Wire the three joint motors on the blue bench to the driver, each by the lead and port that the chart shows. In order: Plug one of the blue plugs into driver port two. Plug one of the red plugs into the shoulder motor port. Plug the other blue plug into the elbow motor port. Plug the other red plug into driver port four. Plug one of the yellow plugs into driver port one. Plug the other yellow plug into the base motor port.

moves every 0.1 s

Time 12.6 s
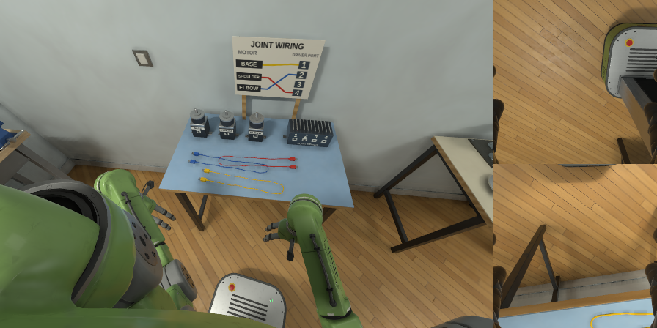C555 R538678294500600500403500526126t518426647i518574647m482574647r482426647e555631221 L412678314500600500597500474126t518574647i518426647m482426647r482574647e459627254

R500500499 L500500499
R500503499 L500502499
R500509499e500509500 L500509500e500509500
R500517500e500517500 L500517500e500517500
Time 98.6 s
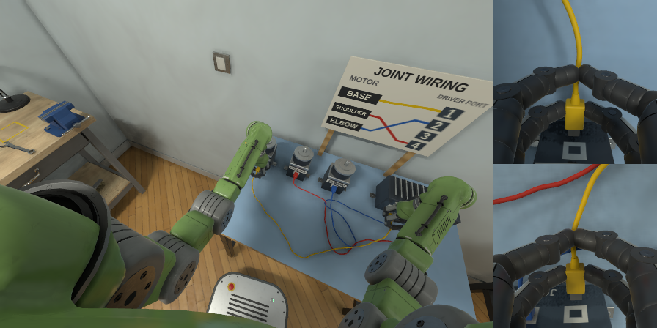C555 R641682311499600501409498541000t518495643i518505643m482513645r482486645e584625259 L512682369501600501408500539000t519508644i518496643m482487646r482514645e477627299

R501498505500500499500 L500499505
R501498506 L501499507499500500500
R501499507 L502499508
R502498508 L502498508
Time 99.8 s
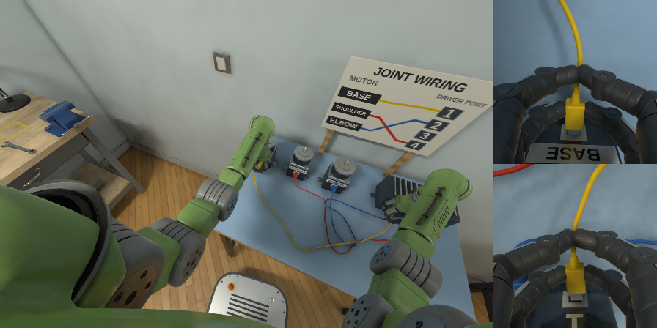C555 R644682317499600500409499541000t518495643i518505643m482513645r482486645e588622265 L515682376501600500408501539000t519507644i518497643m482487646r482514646e481622307

Lt500479487
hold
R500498502 L501500503
R498498499 L502500506
R497498495 L504499509
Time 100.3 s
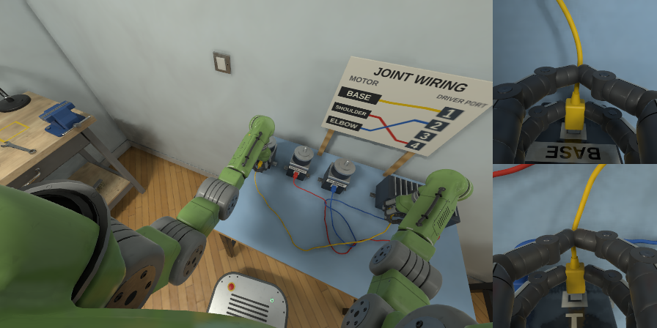C555 R643682317499600501409499541000t518495643i518505643m482513645r482486646e587623264 L515682377501600500408501539000t519507644i518497643m482487646r482514646e481622308

R495499492500501500500 L503498509
R495499490 L503497508501500499500
R495500492500501499500
R496501495500502499500 L500499503
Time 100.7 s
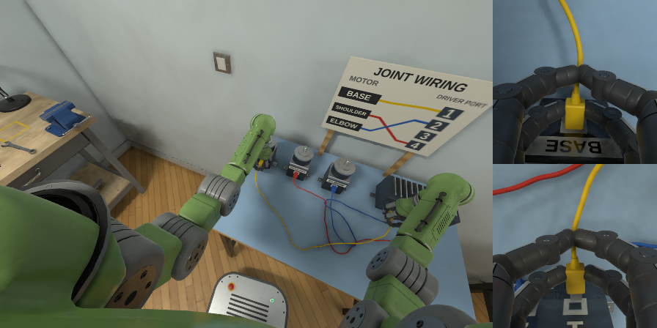C555 R642682313500600501409500542000t518495643i518505643m482513645r482486646e585624261 L516682379501600500408501540000t519507644i518497643m482487646r482514645e482620310

R497500498 L499499501
L499499499
R499500499 L499499498
hold
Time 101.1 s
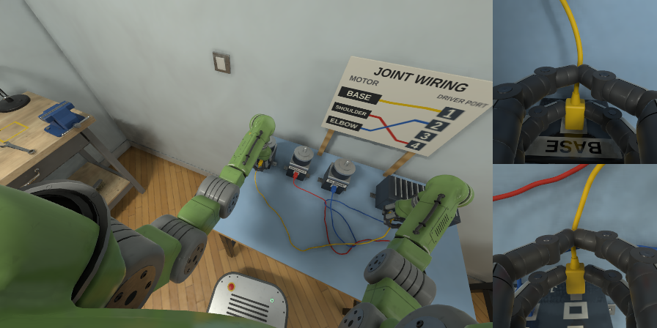C555 R641682312500600501410500543000t518495643i518505643m482513645r482486646e584625259 L515682377501600500408501539000t519507644i518497643m482487646r482514646e481621307

hold
R499498499
L499499499
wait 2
R499499498
L498499499
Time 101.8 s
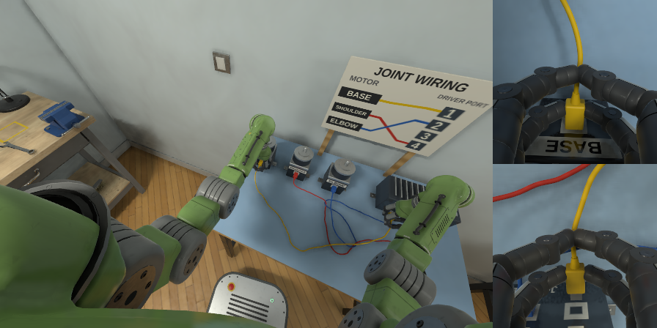C555 R641682312500600501410500543000t518495643i518505643m482513645r482486646e583625259 L515682377501600500408501539000t519507644i518497643m482487646r482514646e481621307

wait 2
Lt500479488m500539476r500462477
Lt500489493i500517489m500527485r500473485
Lt500508500i500493500m500503497r500496497
Lt500522503i500474504m500485501r500514501
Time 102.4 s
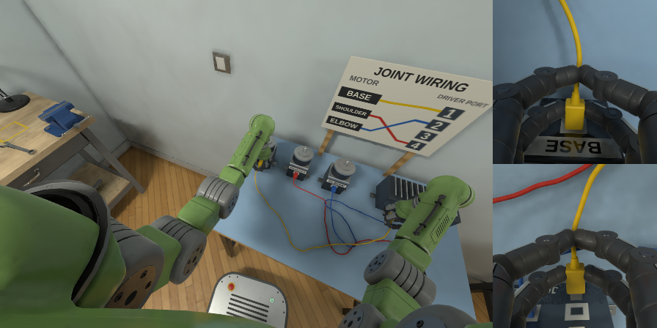C555 R641682311500600501410500543000t518495643i518505643m482513645r482486646e583625259 L515682377501600500408501539000t519510643i518496642m482486646r482515645e481621307

Lt500525503i500470504m500481501r500518501
Lt500518503i500472504m500480501r500519502
Li500488501m500490501r500509501
Lt500501500i500497500m500498500r500502500
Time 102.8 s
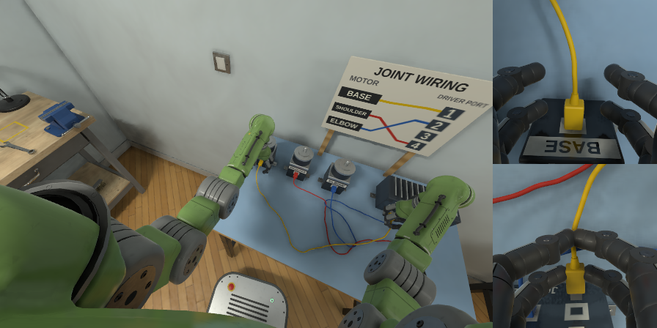C555 R641682312500600501410500543000t518495643i518505643m482513645r482486646e583625259 L515682377501600500408501540047t519531647i518468647m482468647r482532647e481621307

hold
Li500502500
hold
R500498502500499500500
R502498505
R503498507500499500500
